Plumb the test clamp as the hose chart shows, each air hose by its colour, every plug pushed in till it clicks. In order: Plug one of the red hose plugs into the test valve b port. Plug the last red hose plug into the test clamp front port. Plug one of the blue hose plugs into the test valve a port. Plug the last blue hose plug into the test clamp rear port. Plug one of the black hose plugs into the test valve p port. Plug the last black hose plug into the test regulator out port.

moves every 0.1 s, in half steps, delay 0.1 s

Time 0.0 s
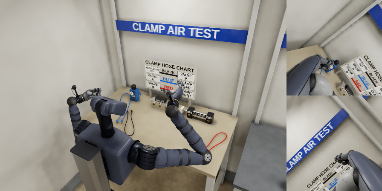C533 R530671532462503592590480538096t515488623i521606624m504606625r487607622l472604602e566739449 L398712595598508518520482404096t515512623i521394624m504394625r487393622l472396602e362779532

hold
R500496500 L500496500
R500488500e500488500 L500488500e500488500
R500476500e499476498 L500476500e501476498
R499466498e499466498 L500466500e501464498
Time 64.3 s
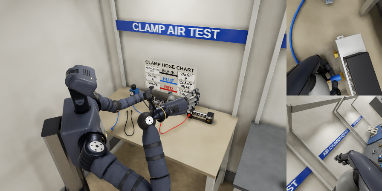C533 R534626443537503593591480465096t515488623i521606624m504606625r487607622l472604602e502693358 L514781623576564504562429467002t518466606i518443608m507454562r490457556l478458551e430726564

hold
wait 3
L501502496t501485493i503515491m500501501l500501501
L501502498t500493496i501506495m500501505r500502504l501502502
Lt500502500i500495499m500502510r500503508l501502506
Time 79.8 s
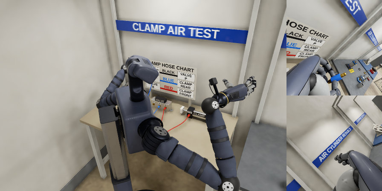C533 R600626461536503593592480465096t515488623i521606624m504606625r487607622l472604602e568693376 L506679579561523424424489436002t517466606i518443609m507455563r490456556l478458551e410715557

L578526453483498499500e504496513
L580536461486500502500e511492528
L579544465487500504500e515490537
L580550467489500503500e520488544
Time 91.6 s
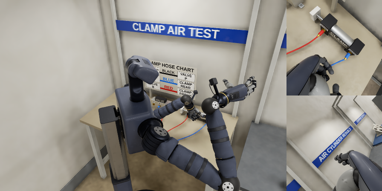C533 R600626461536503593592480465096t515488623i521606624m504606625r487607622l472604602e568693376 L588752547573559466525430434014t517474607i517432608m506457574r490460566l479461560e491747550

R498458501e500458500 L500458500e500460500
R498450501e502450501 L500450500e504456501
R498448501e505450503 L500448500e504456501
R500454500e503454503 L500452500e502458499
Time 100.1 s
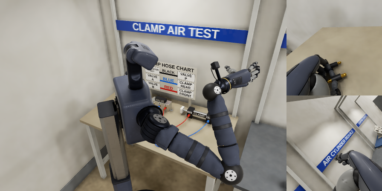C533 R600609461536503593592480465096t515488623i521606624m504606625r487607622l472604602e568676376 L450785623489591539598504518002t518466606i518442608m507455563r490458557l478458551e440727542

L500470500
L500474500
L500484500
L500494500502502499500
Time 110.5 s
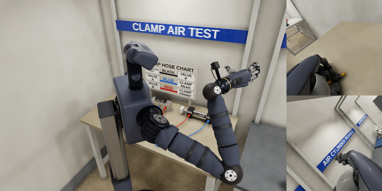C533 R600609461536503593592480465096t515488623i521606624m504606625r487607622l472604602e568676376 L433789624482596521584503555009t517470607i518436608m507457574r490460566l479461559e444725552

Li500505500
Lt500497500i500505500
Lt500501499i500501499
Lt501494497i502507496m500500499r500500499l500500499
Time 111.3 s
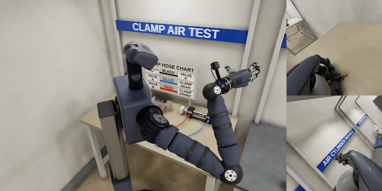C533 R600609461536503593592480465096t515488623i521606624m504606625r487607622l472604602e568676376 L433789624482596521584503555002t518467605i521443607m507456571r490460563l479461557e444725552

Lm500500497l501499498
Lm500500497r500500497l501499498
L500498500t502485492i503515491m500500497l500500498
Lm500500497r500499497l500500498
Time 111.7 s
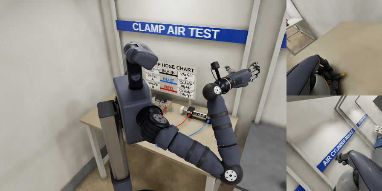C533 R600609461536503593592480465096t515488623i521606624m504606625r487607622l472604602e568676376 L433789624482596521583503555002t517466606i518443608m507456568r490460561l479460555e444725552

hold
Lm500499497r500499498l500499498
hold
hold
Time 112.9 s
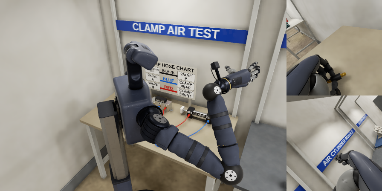C533 R600609461536503593592480465096t515488623i521606624m504606625r487607622l472604602e568676376 L433780624482596522584503555002t517466606i518443608m507455563r490458556l478458551e440724552

hold
hold
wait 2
L503492510506514494500
L506486519514530483500
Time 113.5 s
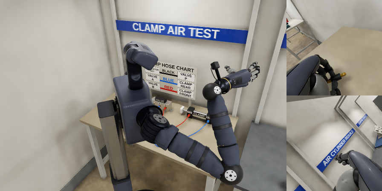C533 R600609461536503593592480465096t515488623i521606624m504606625r487607622l472604602e568676376 L433779624482596521583503555002t517466606i518443608m507455563r490458556l478458551e440724552

L506482525516540476500
L507482531517546472500
L509484535515548468500e449480470
L509492535513550467500e451476475
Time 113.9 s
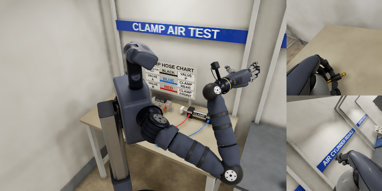C533 R600609461536503593592480465096t515488623i521606624m504606625r487607622l472604602e568676376 L435776630505594534594484529002t517466606i518443608m507455563r490458556l478458551e432722545

L509498537509550466500
L509506535504550465500
L509514537501550462500
L507520538499548463500
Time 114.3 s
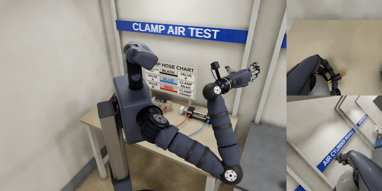C533 R600609461536503593592480465096t515488623i521606624m504606625r487607622l472604602e568676376 L439775637540586531591460493002t518466606i518443608m507455563r490458556l478458551e424717542

L510524539495548464500
L511526536492546467500
L512518532492538473500
L511512524492528480500
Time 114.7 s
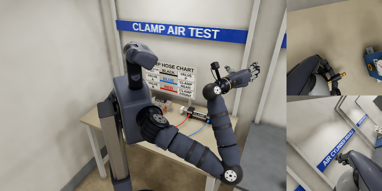C533 R600609461536503593592480465096t515488623i521606624m504606625r487607622l472604602e568676376 L442780644569572508569437465002t518466606i518443608m507455563r490458556l478458551e422713552

L508504512495516489500
hold
hold
L498500499
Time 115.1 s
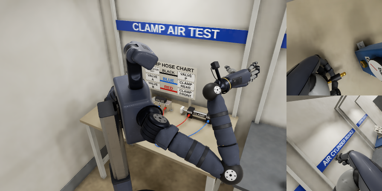C533 R600609461536503593592480465096t515488623i521606624m504606625r487607622l472604602e568676376 L444781647576565496558429459002t518466606i518443608m507455563r490458556l478458551e425711561

hold
hold
Lt502486493i504516489r500499499
hold
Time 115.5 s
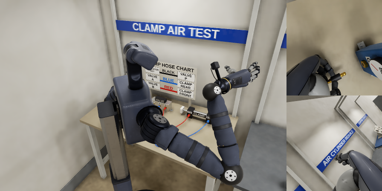C533 R600609461536503593592480465096t515488623i521606624m504606625r487607622l472604602e568676376 L444781647576565496558429459002t518466606i518443608m507455563r490458556l478458551e425711561

L507498510
L516498524500502500500
L521500533
L521502535498502501500
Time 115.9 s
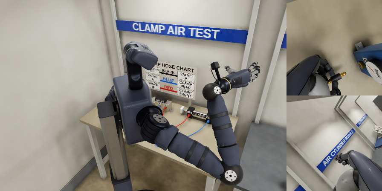C533 R600609461536503593592480465096t515488623i521606624m504606625r487607622l472604602e568676376 L446781650576565496558429459002t518466606i518443608m507455563r490457556l478458551e426710563

L518500532499502502500
L514498527
L512498519500502500500
L509498516
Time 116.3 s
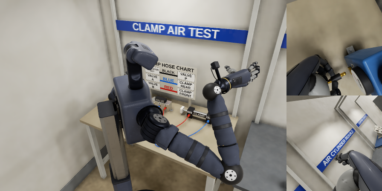C533 R600609461536503593592480465096t515488623i521606624m504606625r487607622l472604602e568676376 L450781657575565494558430459002t518466606i518443608m507455563r490457556l478458551e432708571

L508498512
L507500510
hold
hold
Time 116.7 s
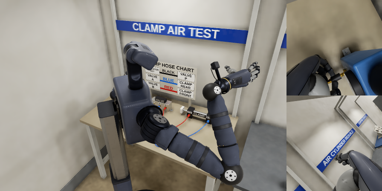C533 R600609461536503593592480465096t515488623i521606624m504606625r487607622l472604602e568676376 L451781659576565493557429459002t518466606i518443608m507455563r490457556l478458551e434707575

L507498508
L510496514498498501500
L514494519499498502500
L515494521499496502500
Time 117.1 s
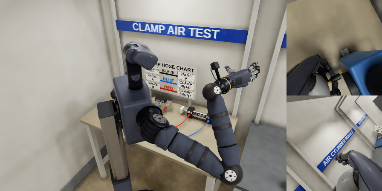C533 R600609461536503593592480465096t515488623i521606624m504606625r487607622l472604602e568676376 L452781660575565493558429460002t518466606i518443608m507455563r490457556l478458551e436706577

L518492524498496501500
L520492523498498501500
L517494520
L516492518t503485492i503515491
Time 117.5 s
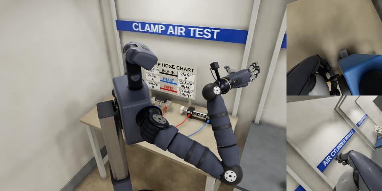C533 R599609461536503593592480465096t515488623i521606624m504606625r487607622l472604602e568676376 L453781662574567494560429463002t516466606i518443608m507455563r490457556l478458551e438705580

hold
R504500505
hold
R506502505 L513494517
L509498510506504498500
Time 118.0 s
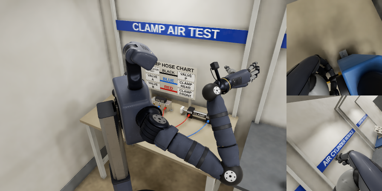C533 R599608460536503593592480465096t515488623i521606624m504606625r487607622l472604602e568676376 L453781662574567494561429464002t515466606i519442608m507455563r490457556l478458551e438705580

R504502507 L502500501507506496500
L499502496
L496502495502504499500
R502500501 L496502493
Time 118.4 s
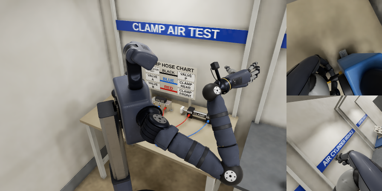C533 R600609461536503593591480465096t515488623i521606624m504606625r487607622l472604602e568676375 L453781662575566494558429460002t517466606i519443608m507455563r490457556l478458551e437706578

L498502494
R500500500 L496502495
hold
Lt501489494i502512493
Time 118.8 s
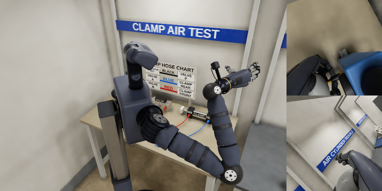C533 R600609461536503593591480465096t515488623i521606624m504606625r487607622l472604602e568676376 L453781662575566494558430459002t517466606i519443608m507455563r490457556l478458551e436706577

L497502497t500496498i500504498
L499502498t500501500i500499500
L499502498t500502500i500498500
R499498498 L500500500t500504501i500497500
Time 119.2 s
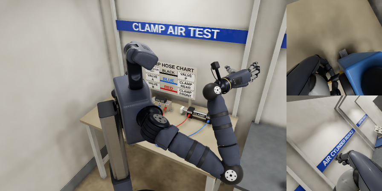C533 R600609461536503593592480465096t515488623i521606624m504606625r487607622l472604602e568676376 L453781662575566494558430459004t518467606i519441608m507455563r490457556l478458551e436706578

L489488499t500504501i500497500
R500500500 L479476498t499507501i499492500m500501505r500502504l501502503
L471468494t500504500m500502507r500501504l500501503
L470464492501502498500t500502499m500501509r500502507l500501504
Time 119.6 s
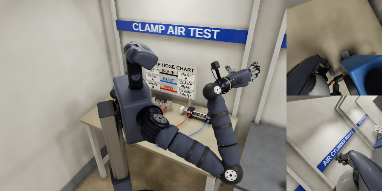C533 R600609461536503593592480465096t515488623i521606624m504606625r487607622l472604602e568676376 L449778661575566494558430459013t517473607i518435608m507456565r490458558l478459552e434705577

L468458485503504497500l500501502
L468454476505506494500m499499504r500500504l501503504
L467450466508508491500r500500502l501502503
L464444459510510491500r500500502l501501503
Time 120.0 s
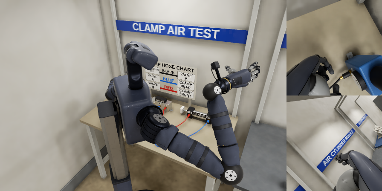C533 R600609461536503593592480465096t515488623i521606624m504606625r487607622l472604602e568676376 L443768657577564493555429455015t518474606i518432608m506456573r490459564l478461557e426704571

L465442454510512491500m500500501r500500502
L468444455509512489500
L474456464507510489500r500500501l500499501
L482470474506508492500
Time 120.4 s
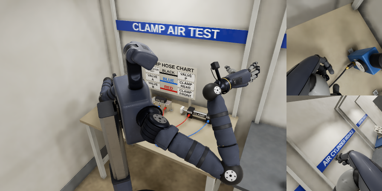C533 R600609461536503593592480465096t515488623i521606624m504606625r487607622l472604602e568676376 L435756648580559491546430446015t518474606i518432608m506456574r490459566l479462559e417704559

L492484488
hold
hold
hold
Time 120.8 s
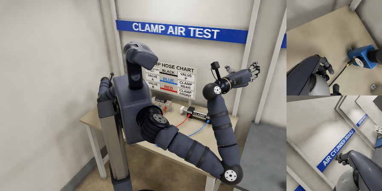C533 R600609461536503593592480465096t515488623i521606624m504606625r487607622l472604602e568676376 L434753645581557490543430444015t518474606i518432608m506456574r490460566l479461559e414704555

hold
hold
hold
hold
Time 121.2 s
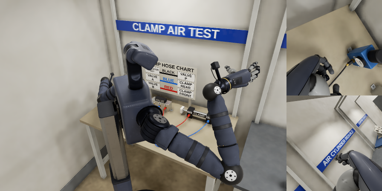C533 R600609461536503593592480465096t515488623i521606624m504606625r487607622l472604602e568676376 L434753645581557490543429444015t518474606i518432608m506456574r490460566l479461559e414704555

hold
hold
hold
hold
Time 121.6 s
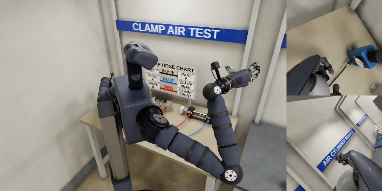C533 R600609461536503593592480465096t515488623i521606624m504606625r487607622l472604602e568676376 L434753645581557490543429444015t518474606i518432608m506456574r490460566l479461559e414704555

done
